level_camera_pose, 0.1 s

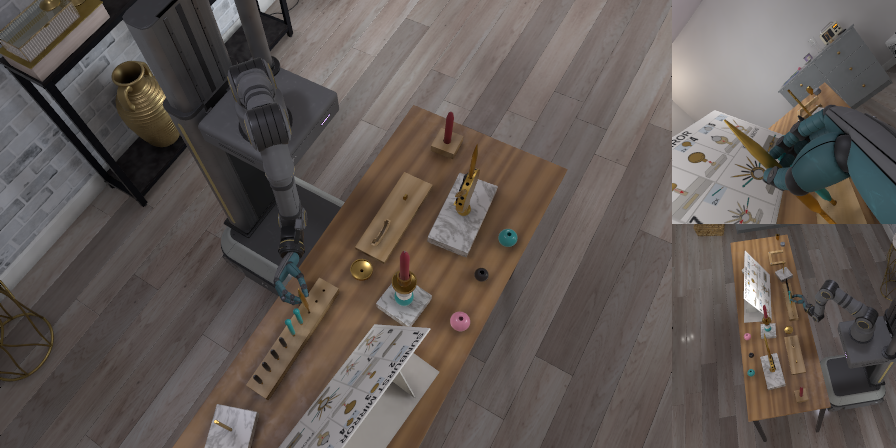R -207 1229 466, 60 0 -80, -80 0 -60, 9, tips 12 29 105, 18 50 105, 3 50 105. Base. Camera 2103, -9 88 47, 99 10 0
R448807367560500420420500440009t500500500i500500500m500500500 B500500500

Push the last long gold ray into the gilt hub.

R448806367560500420420500440000t500503500i500499500m500498499
